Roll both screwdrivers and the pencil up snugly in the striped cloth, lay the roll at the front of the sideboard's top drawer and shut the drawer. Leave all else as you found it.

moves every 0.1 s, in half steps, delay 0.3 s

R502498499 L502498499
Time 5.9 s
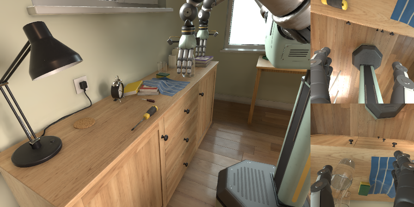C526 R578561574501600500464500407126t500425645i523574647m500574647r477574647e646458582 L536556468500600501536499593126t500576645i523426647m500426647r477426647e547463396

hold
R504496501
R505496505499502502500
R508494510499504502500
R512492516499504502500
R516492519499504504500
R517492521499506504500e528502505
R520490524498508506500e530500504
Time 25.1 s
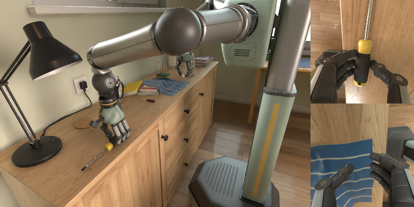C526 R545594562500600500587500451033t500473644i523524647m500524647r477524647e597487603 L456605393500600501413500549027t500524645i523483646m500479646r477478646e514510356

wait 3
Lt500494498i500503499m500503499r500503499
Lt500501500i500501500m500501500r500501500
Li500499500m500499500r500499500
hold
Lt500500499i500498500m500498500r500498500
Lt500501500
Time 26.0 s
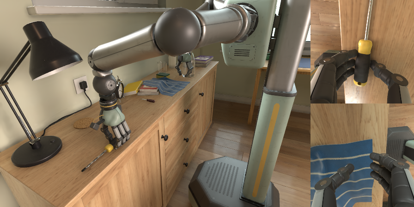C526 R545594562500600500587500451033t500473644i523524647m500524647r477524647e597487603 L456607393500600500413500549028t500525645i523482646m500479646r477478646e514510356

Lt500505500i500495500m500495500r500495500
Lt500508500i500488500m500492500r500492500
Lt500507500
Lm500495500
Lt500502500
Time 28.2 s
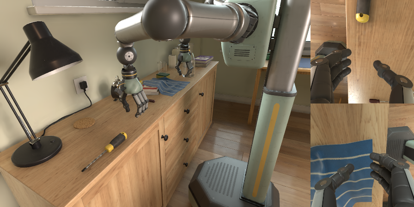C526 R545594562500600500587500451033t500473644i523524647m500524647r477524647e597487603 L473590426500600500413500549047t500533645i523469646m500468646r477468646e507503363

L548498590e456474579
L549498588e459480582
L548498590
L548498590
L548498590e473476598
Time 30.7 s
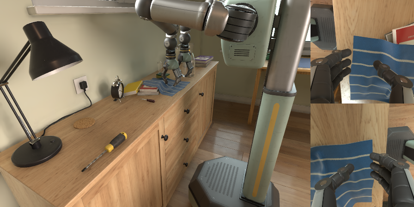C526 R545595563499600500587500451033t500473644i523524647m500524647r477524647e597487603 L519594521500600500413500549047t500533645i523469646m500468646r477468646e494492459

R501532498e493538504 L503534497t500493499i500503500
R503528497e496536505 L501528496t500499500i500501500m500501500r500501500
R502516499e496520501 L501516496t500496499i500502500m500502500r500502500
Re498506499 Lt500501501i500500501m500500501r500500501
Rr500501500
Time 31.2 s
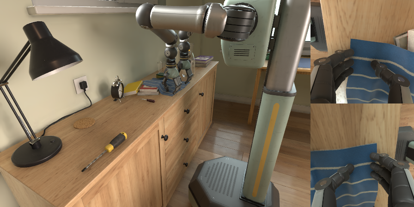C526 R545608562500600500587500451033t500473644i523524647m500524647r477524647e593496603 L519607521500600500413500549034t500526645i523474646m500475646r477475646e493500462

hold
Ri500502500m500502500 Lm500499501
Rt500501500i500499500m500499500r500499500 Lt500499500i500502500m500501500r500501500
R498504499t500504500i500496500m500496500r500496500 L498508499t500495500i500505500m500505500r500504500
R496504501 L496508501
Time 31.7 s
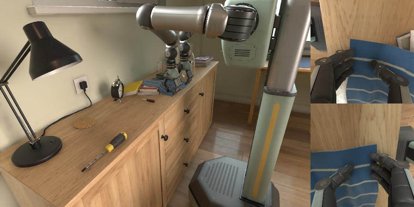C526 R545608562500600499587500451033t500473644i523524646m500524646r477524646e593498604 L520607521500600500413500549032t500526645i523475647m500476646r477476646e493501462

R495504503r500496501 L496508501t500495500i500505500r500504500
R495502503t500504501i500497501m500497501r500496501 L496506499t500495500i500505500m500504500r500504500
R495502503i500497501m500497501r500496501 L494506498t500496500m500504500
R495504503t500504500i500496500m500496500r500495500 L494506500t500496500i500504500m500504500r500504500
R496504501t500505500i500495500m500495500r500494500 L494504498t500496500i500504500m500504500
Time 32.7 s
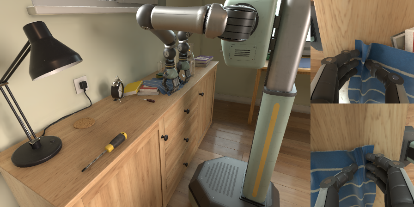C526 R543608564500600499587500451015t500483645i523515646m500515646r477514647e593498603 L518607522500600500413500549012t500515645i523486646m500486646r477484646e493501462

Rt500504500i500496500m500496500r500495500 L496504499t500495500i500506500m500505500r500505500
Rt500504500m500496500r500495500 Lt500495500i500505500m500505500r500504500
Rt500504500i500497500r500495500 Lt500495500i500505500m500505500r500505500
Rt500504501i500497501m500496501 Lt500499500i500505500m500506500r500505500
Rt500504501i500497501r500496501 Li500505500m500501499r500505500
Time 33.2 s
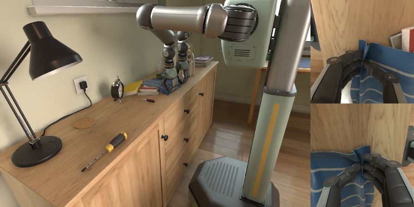C526 R542608564500600500587500451003t500489644i523510646m500510646r477507646e592498603 L517607523500600500413500549001t500510645i523494647m500492647r477490646e493501462

Rt500499500i500496500m500496500r500496500 Lr500505500
Ri500495500m500500499 Lr500505500
Ri500495500m500500499 Lt500498499m500502499r500500499
Ri500495500 Lt500489495i500505497m500507498r500504498
Rt500510496i500497498m500495498r500495497 Lt500480489i500510494m500512495r500508495
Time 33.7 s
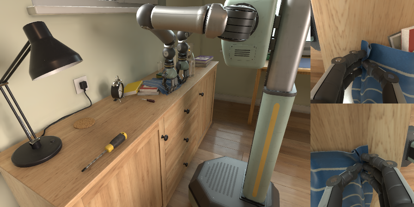C526 R542608564499600500587500451000t500490646i523506647m500508647r477502647e592498603 L516607523499600500413499549000t500510646i523499647m500491647r477495647e493501462

Rt500519491i500493496m500490496r500490495 Lt500474485i500513493m500516494r500512494
Rt500526485i500490494m500486494r500487493 Lm500516493
R502502499
R502492499t500523486i500495497 L499494496i500502499
R500480500i500499499 L497480497
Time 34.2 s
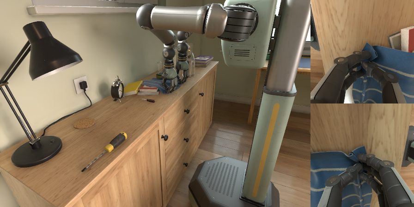C526 R542608564499600500587500451000t500492644i523498644m500508646r477497645e592498603 L516607523500600500413499549000t500508645i523509642m500490647r477502644e493501462

R498470501t500518489m500485494 L494468498
R496466499 L496464499
R498474499m500481492r500499500 L499476498m500520492
Ri500499500
L501498498
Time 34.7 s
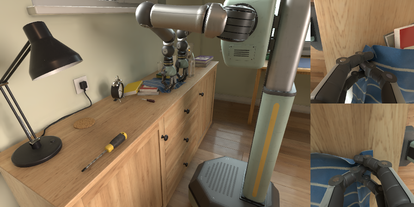C526 R541604565499600500587500451000t500501640i523492640m500511648r477489640e593496603 L515603523500600500413500549000t500504643i523512640m500487648r477505642e493499461

Rr500498499
hold
R503498497
hold
L502500494
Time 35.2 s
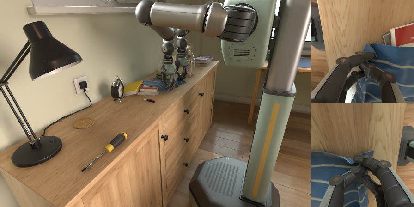C526 R541602565500600500587500451000t500502640i523492640m500511648r477489641e594495603 L515601524500600500413500549000t500503643i523512640m500487648r477505642e493497461

hold
hold
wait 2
R498494499 L499492498
R489464503 L489464501e502474494
R478432506 L480432505e503456488
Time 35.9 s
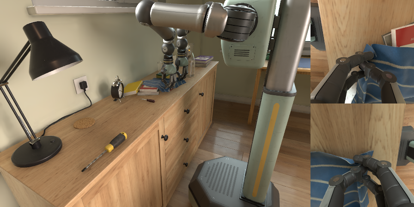C526 R541602565500600500587500451000t500502640i523491640m500511648r477489641e594495603 L515601523500600500413500549000t500503643i523512640m500487648r477505642e493497461

R473416509 L476416506e506452487
R473416507 L476416504e508448486
R474416503 L477418500e518432488
R477416500 L480418497e521430485
R481414495e497438472 L483416493
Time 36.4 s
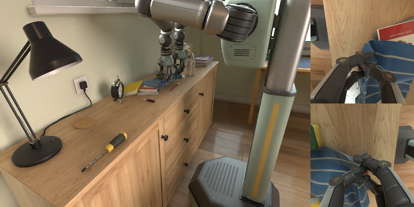C526 R536588567499600500587500451000t500502640i523491640m500511648r477489641e595488602 L511587525500600500413499549000t500503643i523513640m500487648r477505642e494489458

R482412491e496434468 L482416489e518444478
R483412485e497436464 L483416485e523438475
R484416481e498438462 L482416481e522446473
R482418474e493442459 L480420474e521450468
R478422467e489442449 L478424465e525444461
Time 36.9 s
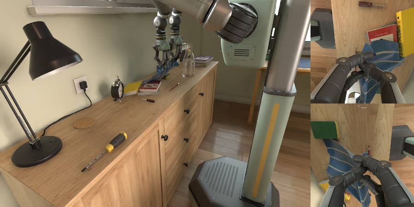C526 R530565566500600500587500451000t500502640i523491640m500511648r477489641e595473596 L506564524499600500413499550000t500503643i523513640m500487648r477505642e499471453

R475430456e481448447 L473432453e523452454
R471436447 L471438447e514466450
R470440442 L470442442e518464449
R472446445e476462442 L472448445e525462453
R485466465e487470455 L484468467e518476474
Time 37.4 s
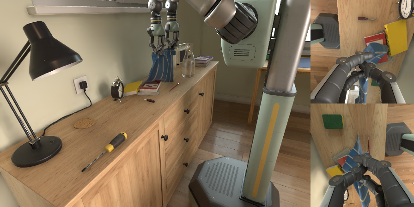C526 R524544558500600500587500451000t500502640i523491640m500511648r477489641e594457585 L499543515499600500413499550000t500502643i523513640m500487648r477505642e505456442

Re495488480 L497488489498498499500
R501500502 L502498501498498499500
hold
hold
hold
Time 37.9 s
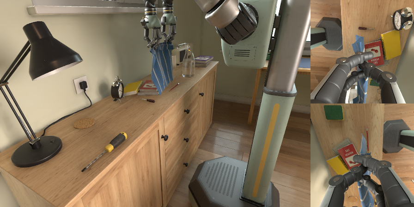C526 R518535548500600500587500450000t500502640i523491640m500511648r477489641e590449573 L494535506500600500413500549000t500502643i523513640m500486648r477505642e509449432

hold
hold
hold
hold
hold
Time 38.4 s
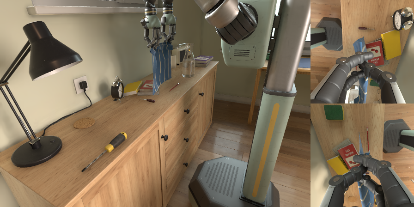C526 R518535549500600500587500450000t500502640i523491640m500511648r477489641e590449574 L494535506500600500413500549000t500502643i523513640m500486648r477505642e509449432

hold
hold
hold
hold
hold
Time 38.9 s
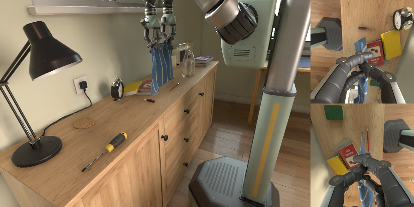C526 R518535549500600500587500450000t500502640i523491640m500511648r477489641e590449574 L494535506500600500413500549000t500502643i523513640m500486648r477505642e509449432

hold
hold
hold
hold
hold
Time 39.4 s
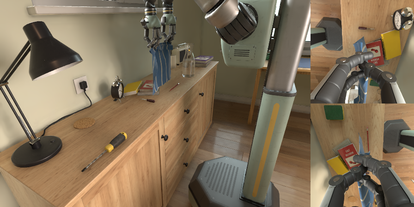C526 R518535549500600500587500450000t500502640i523491640m500511648r477489641e590449574 L494535506500600500413500549000t500502643i523513640m500486648r477505642e509449432

hold
hold
hold
hold
hold
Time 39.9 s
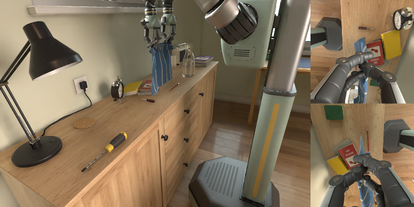C526 R518535549500600500587500450000t500502640i523491640m500511648r477489641e590449574 L494535506500600500413500549000t500502643i523513640m500486648r477505642e509449432

hold
hold
hold
hold
hold
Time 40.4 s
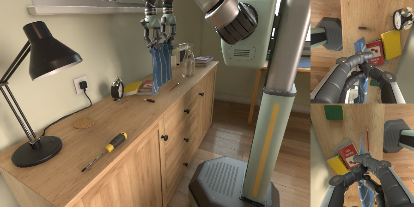C526 R518535549500600500587500450000t500502640i523491640m500511648r477489641e590449574 L494535506500600500413500549000t500502643i523513640m500486648r477505642e509449432

hold
hold
hold
R500498500498500501500
R493492504488500507500 L512494495
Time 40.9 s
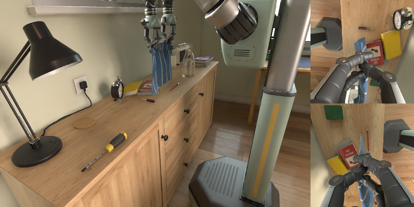C526 R518535549500600500587500450000t500502640i523491640m500511648r477489641e590449574 L494535506500600500413500549000t500502643i523513640m500486648r477505642e509449432

R486488507475500514500 L521490493
R483488510471500517500 L525486492
R484490512471500517500 L525486492
R483488510471500517500 L523486492
R481488507471500517500 L523488490
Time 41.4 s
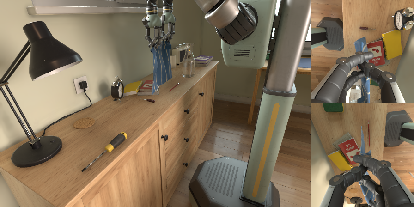C526 R515534549493599488587500450000t500502640i523491640m500511648r477489641e593452579 L497534505500600500413500549000t500502642i523513640m500486648r477506642e510449431

R479488507470500519500 L523488490
R481488507472500517500 L521488491
R490492506483500510500 L514492493
Lt500483489r500501500
hold
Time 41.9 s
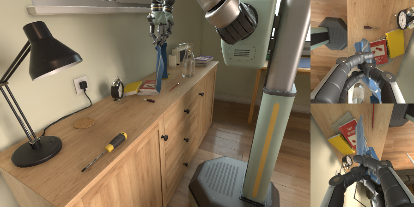C526 R510531552478589461587500450000t500503640i523491640m500512648r477489641e602464593 L503530503500600500413500549000t500501642i523513640m500486649r477507641e511447428

Lm500523491
Rt500505498i500504503m500484494r500508503
Rt500502499i500506503m500486495r500510503
Rt500497502i500509504m500489496r500512504 L504498501
Rt500494503i500509504m500492498r500510504
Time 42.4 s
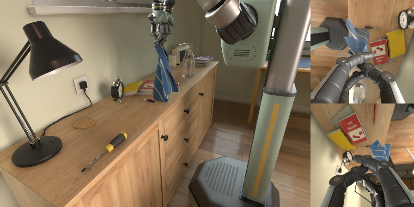C526 R508530552475587457587500451000t500503639i523491640m500512648r477487640e604467596 L504530503500600500413500549000t500499641i523513640m500485649r477508641e511447428

Rt500497501i500505502m500492497r500506502
Rt500497501i500503502m500493498r500504502
Rm500495498
Ri500501500m500494498
Rt500499500m500495498
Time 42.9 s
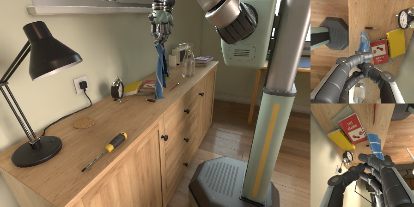C526 R509530552475587457587500451000t500497643i523501646m500510648r477501645e604467596 L504530503500600500413500549000t500499641i523513640m500485649r477508641e511447428

hold
hold
hold
hold
hold
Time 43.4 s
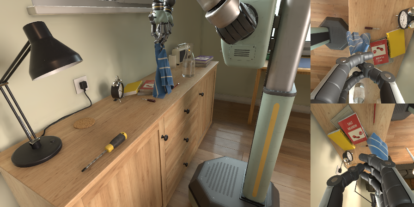C526 R509530552475587457587500451000t500496643i523502646m500509648r477503646e604467596 L504530503500600500413500549000t500499641i523513640m500485649r477508641e511447428

hold
hold
hold
hold
hold
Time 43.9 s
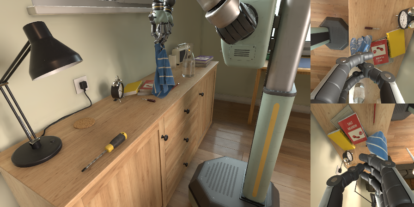C526 R509530552475587457587500451000t500496643i523502646m500509648r477503646e604467596 L504530503500600500413500549000t500499641i523513640m500485649r477508641e511447428

hold
hold
hold
hold
hold
